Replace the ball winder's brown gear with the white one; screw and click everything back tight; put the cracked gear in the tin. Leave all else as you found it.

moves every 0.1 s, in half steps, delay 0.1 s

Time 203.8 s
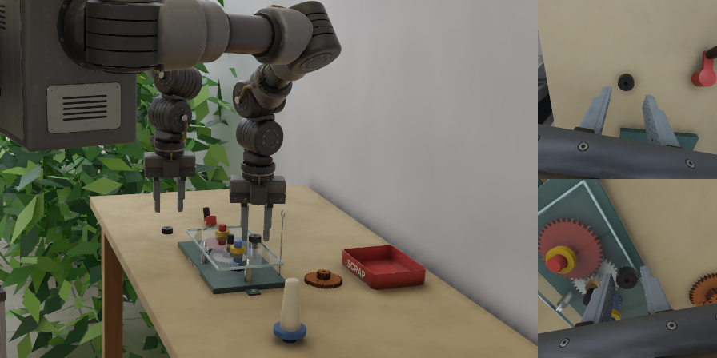C515 R500640658500600500595500531033e518532614 L450640700501600500597499525040e413541739

R500500500500370500500e500502502
R500498500500370500500e500500498
R500500500500378500467
R500500500500418500500
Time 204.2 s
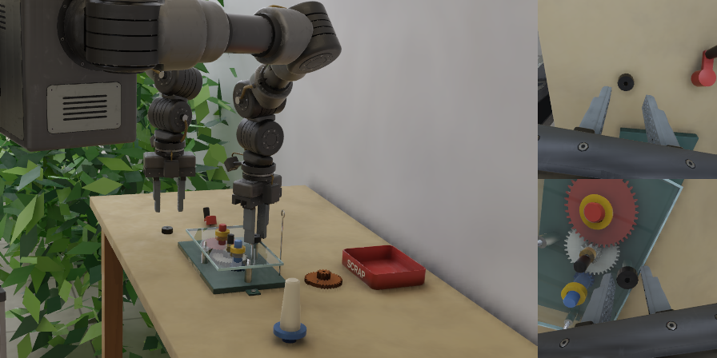C515 R499640658500600500537500593033e518531614 L450640700501600500597499525040e413541739

hold
hold
R498498498500500500500
hold
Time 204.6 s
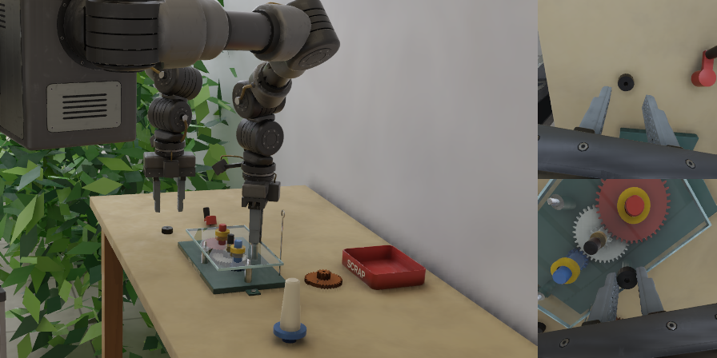C515 R500640658500600500512500599023e517530614 L450640700501600500597499525040e413541739

R498498498500508500500
R498500498500548500500
R498500498500594500500
R498498498500624500500
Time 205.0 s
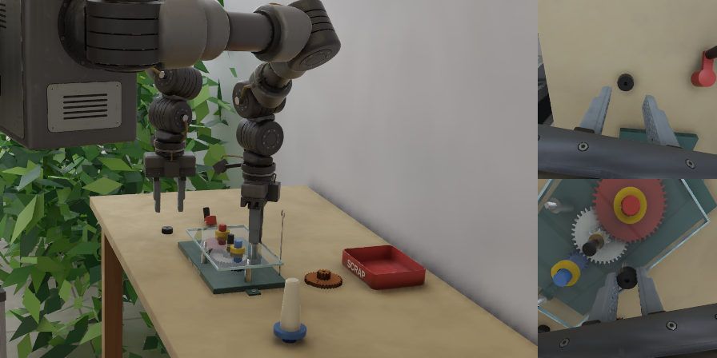C515 R500640658500600500532500595023e518533613 L450640701501600500597499525040e413541739

R500498500500630500500
R500498500500632500500
R500498500502632500500
R500498500502630500500
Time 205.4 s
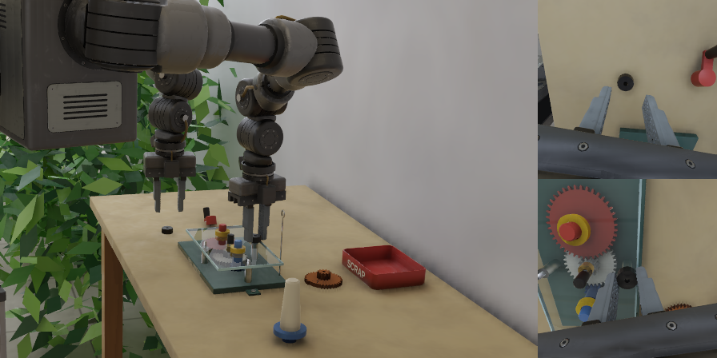C515 R500640658500600500589500547023e520538611 L450640700501600500597499525040e413541739

R500498500500630500500
R500498500500630500500
R500498500500632500500e503518490
R500498500500630500500e503508494
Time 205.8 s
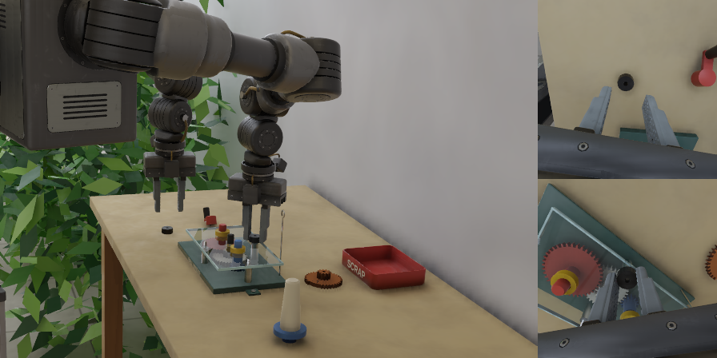C515 R499640658500600500592500460023e521546608 L450640700501600500597499525040e413541739

R500498498500630500500e502498500
R500500498500630500500e500504500
R500500498500630500500e500500500
R500500498500634500500e500502500
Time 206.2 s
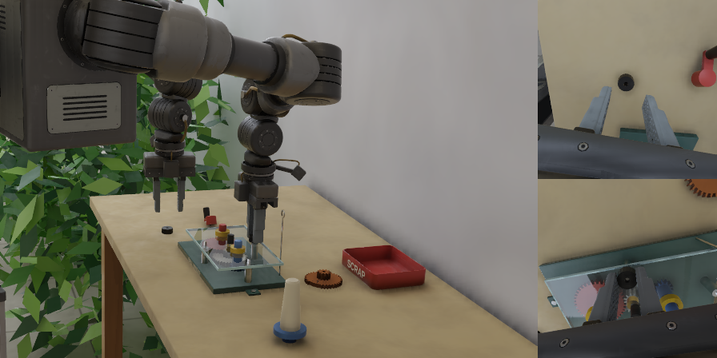C515 R499640658500600500529500404022e521547607 L450640700501600500597499525040e413541739

R502500498500632500500e500502500
R500500498498634500500e497498504
R500500498500624500500
R500500500500584500500
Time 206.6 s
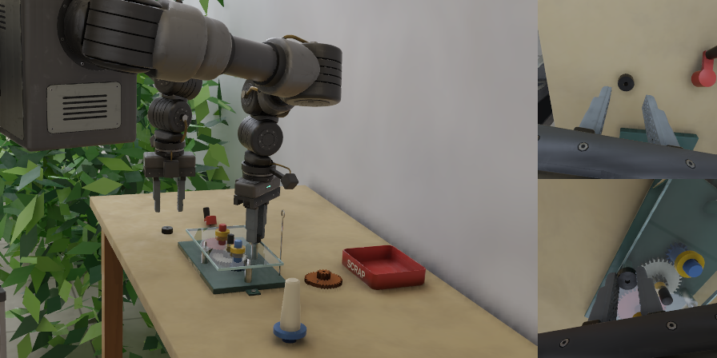C515 R500640658500600500436500423024e521547607 L450640700501600500597499525040e413541739

R500500500500540500500
hold
hold
hold
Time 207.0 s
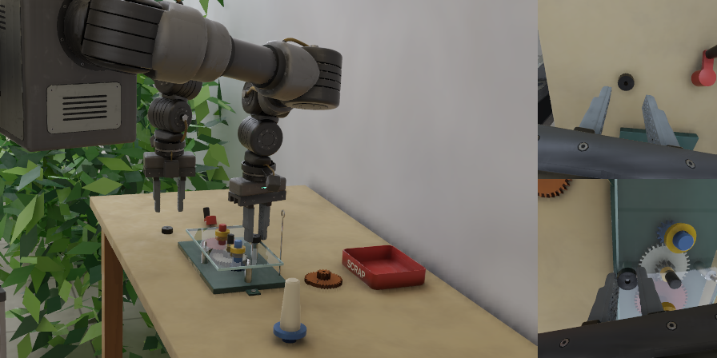C515 R500640658500600500418500443023e521548607 L450640700501600500597499525040e413541739

R500500500500550500500e499488506
R500500500500600500500e499490504
R500500500500628500500e500496502
R500500500500622500500e502492498
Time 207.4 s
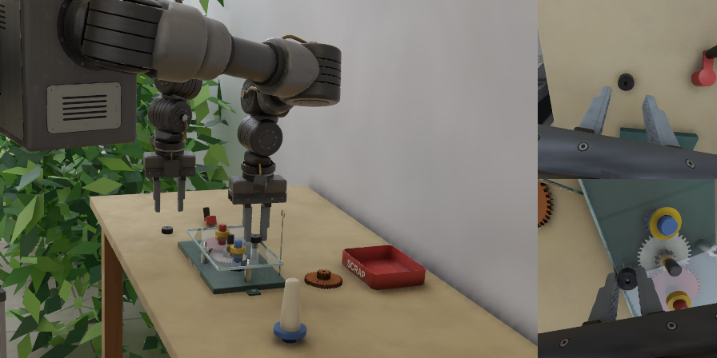C515 R499640658500600500400500491024e521547607 L450640700501600500597499525040e413541739

R500500500500584500500
R500500500500538500500
hold
hold
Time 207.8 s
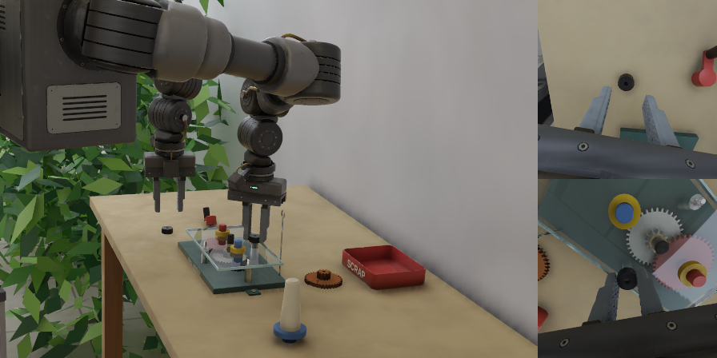C515 R499640658500600500404500528023e521546607 L450640700501600500597499525040e413541739

R500500500500502500517 L498516500500500502500
L496532501
L496546501e507526491
L498550500
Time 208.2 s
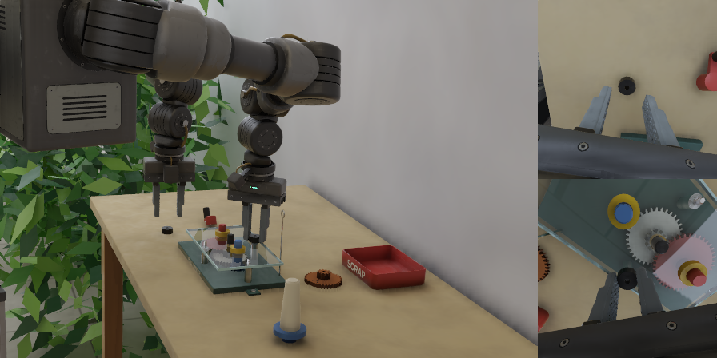C515 R499640658500600500404500528037e521546607 L449646701500600500597501525040e413544738

L500546500
L500534500502500500460
L500518500
hold
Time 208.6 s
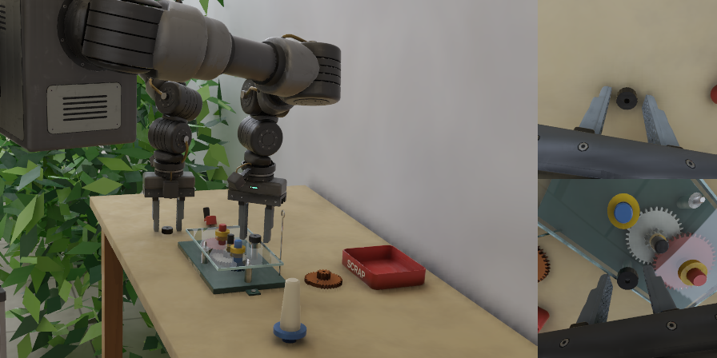C515 R499640658500600500404500529040e521547607 L449653701499600500597501525027e415549736

hold
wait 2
R500496500
R500478498
R500456500e508456503
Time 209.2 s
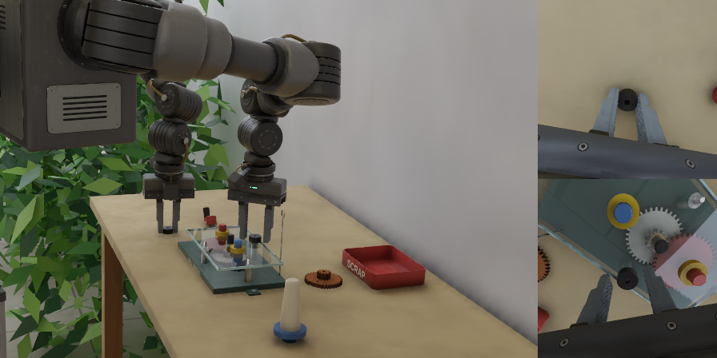C515 R499640658500600500404500529040e521546607 L449653701499600500597501525022e415549736

R500430500e512430502
R500412500500498500500e512410500
R503406494500492500500e513408496
R506410485500480500500e512402490
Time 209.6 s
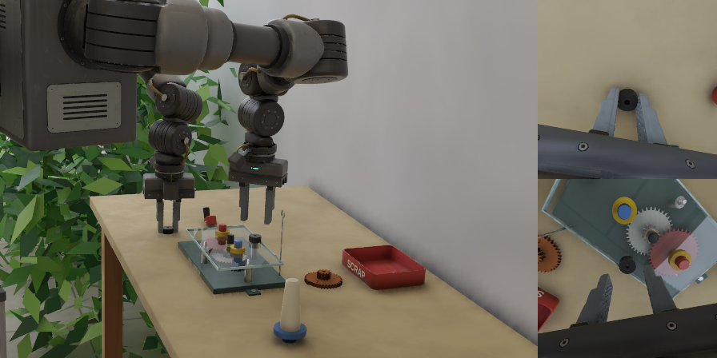C515 R499625658500600500404500528040e524530607 L449653701499600500597501525022e415549736

R513430461500452500500e520410473
R520450440500422500500e528422456
R525472423498400500500
R527486419498392500500
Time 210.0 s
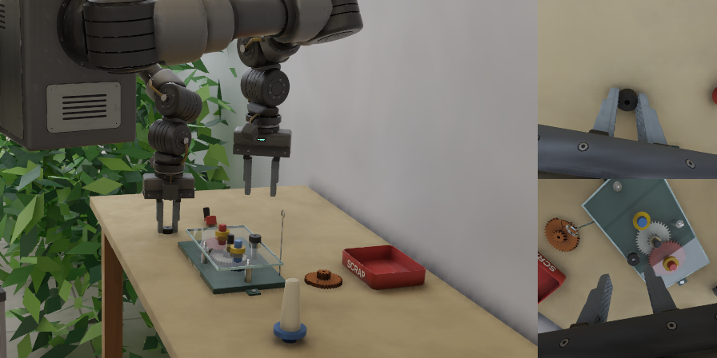C515 R502613649501600500401501490040e529514600 L449653701499600500597500525022e414549736

R530496417498388502500
R529500419500386502500
R530500415500384500500
R528502415500384500500
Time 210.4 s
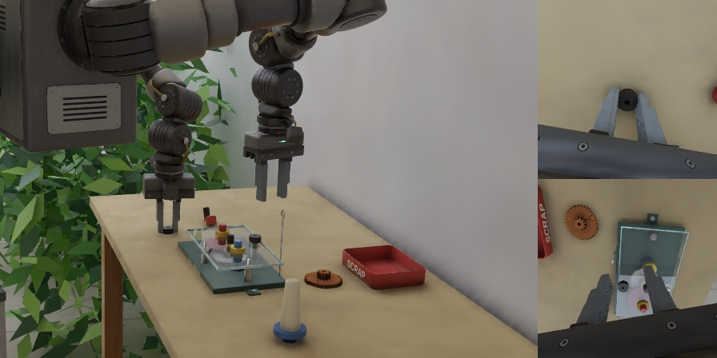C515 R507612635500600500428500430040e534511590 L449653701499600500597500525022e414549736

R528500415500386500500
R528502415500384500500
R528506417500386500500
R527514419498388500500
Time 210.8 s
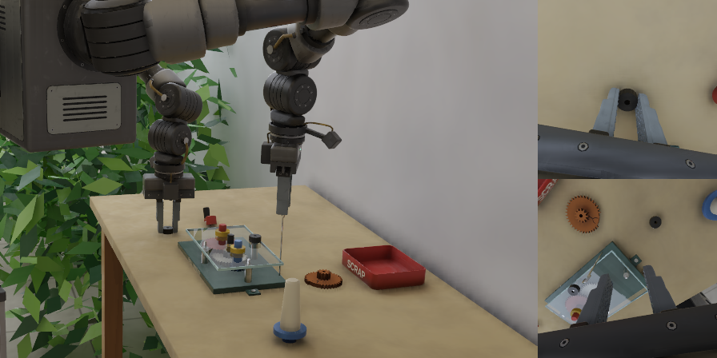C515 R514612616500600501509501400040e541508571 L449653701499600500597500525022e414549736

R524534427498398500500e524532429
R520554440500416500500e520552442
R513578463500450500500e514572470
R506594485500478500500e510594489
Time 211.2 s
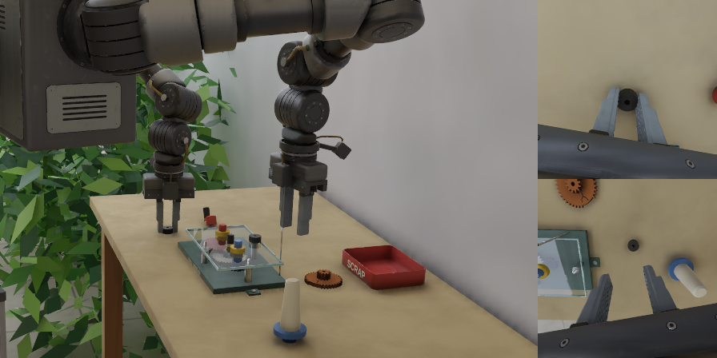C515 R518618604500600500563500422040e545514561 L449653701499600500597500525022e414549736

R500590498e505590497
R500576500e497572504
R500554500500500498500e497548504
R500536500e497530504
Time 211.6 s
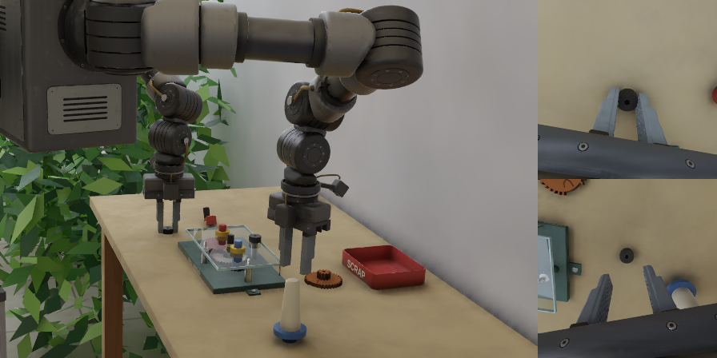C515 R519637602499600500570500429040e545532560 L449653701499600500597501525022e414549736

R498520500
R500508500
hold
hold
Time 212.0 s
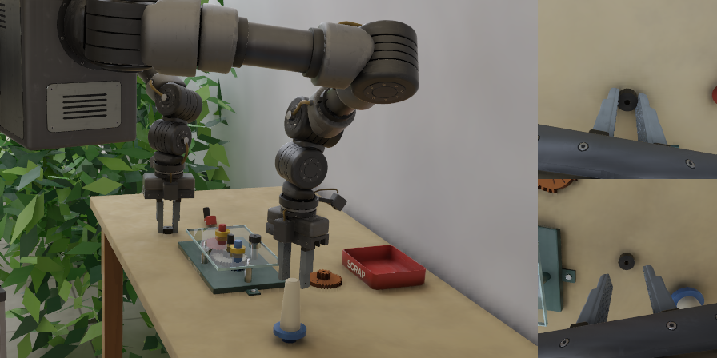C515 R519640602500600500570500429040e545534561 L449653701499600500597501525022e415549736

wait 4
L498500500
hold
hold
hold
L503482492500494500500
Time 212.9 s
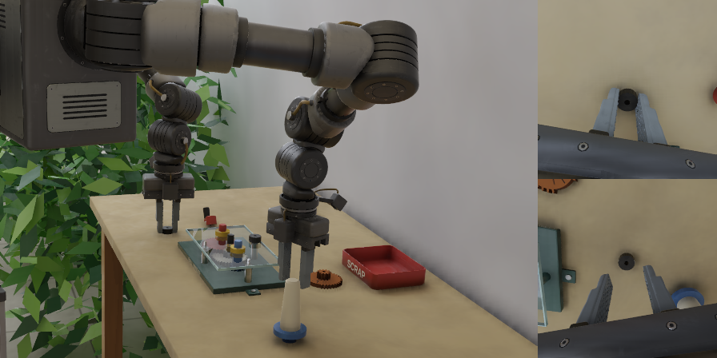C515 R519640602500600500570500429040e545534560 L449653701499600500597500525022e414549736

L511464479500484500500
L527450449500460500500
L539448421500438500500
L551448396500420500500e592490450
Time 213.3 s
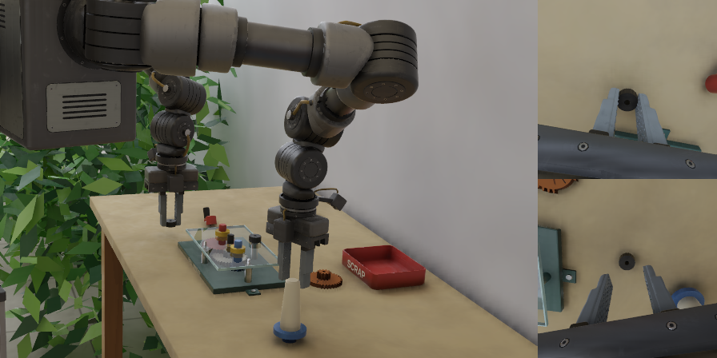C515 R518640602500600500570500429040e545534560 L454645692500600500588500548022e421546734

L556448387500412500500e610474435
L559448383500408500500e616464421
L557450383500406502500e616450407
L556452387500408500500e602456403
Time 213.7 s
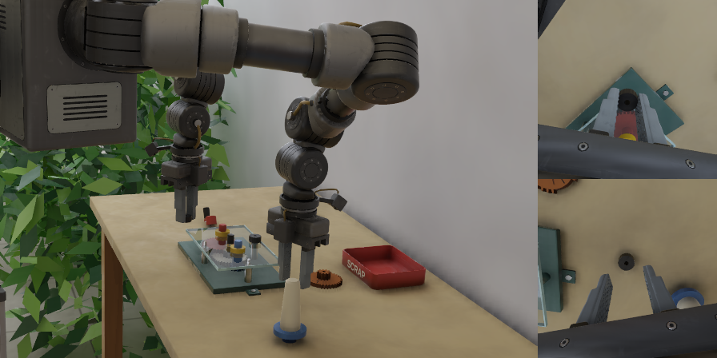C515 R519640602500600500570500429040e545534560 L465635669500600500545500589022e443540719

L554456390500412500500e588456405
L543472407500426500500e568466415
L534492432500444500500e545488436
L517514462498468500500e521512465
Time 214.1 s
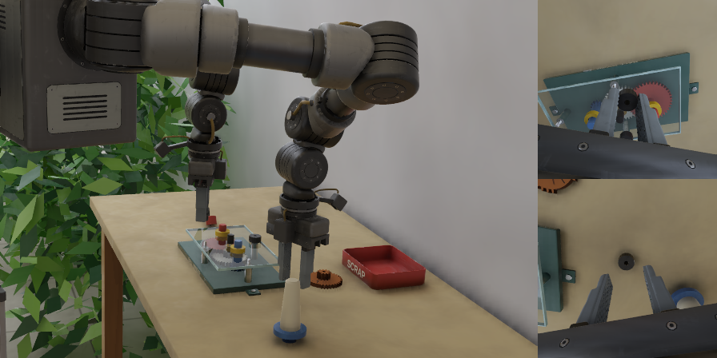C515 R519640602500600500570500429040e545534560 L474629650499600501496499600022e458533702

L508524485
L500520500
hold
hold
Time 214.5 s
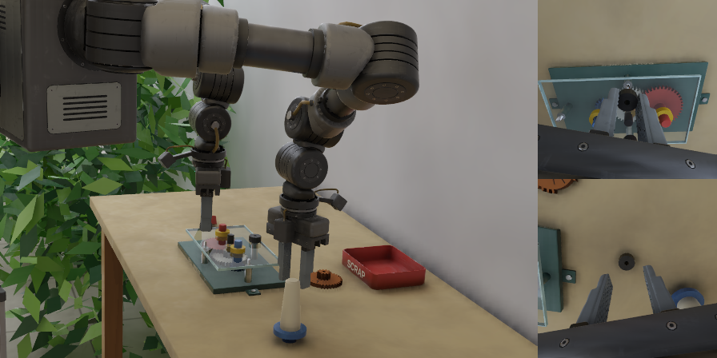C515 R519640602500600500570500429040e545534560 L475632649500600499490501599022e458536700

hold
L500514498502500500500
L500528500
L500532500
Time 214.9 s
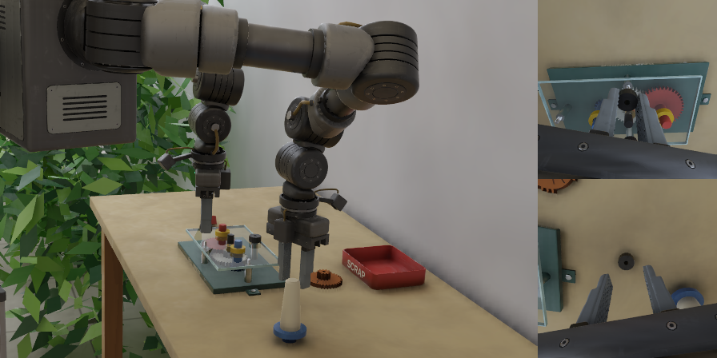C515 R519640602500600500570500429040e545534560 L475634648500600500490500600022e458537700

L500526500
L500520500
L500518500
hold
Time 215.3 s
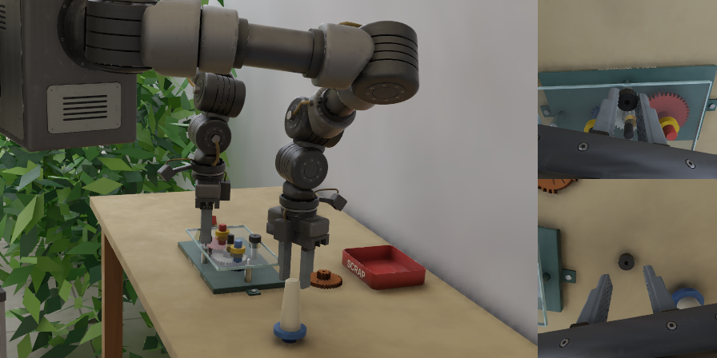C515 R519640602500600500570500429040e545534560 L475639648500600500490500600022e458542699

L500504500
hold
hold
L500504498500548500500
L500504498500598500500e509478491
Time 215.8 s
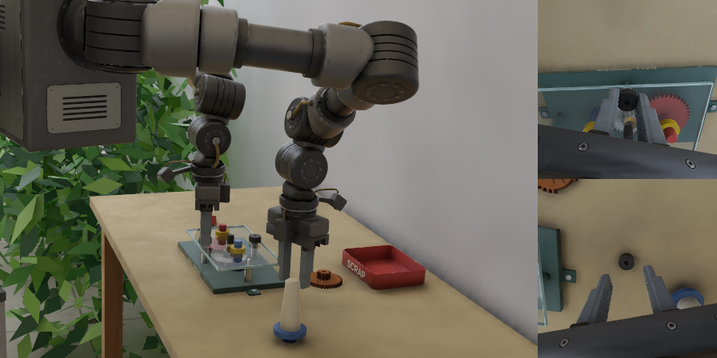C515 R519640602500600500570500429040e545534560 L475640649500600500500500600022e458542699

L500504498500628500500
L500504498500632500500
L500504498498634500500e510474487
L500504498498634502500
